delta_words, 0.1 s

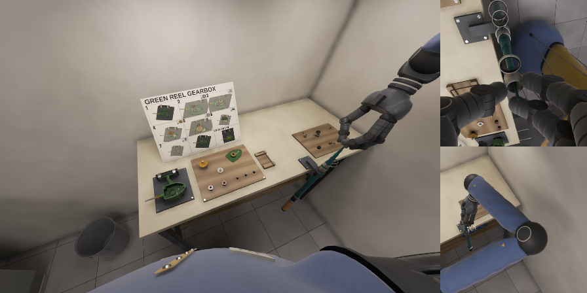R 442 373 349, -36 90 -24, 18 -19 -97, 7, tips 0 -19 176, 15 18 178, -15 5 176. Base. Camera 592, 0 75 66, 100 1 0

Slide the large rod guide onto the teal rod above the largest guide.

R down 27 near 1 tipaway 0 close 7t500506498i500491497m500500500 B500500500
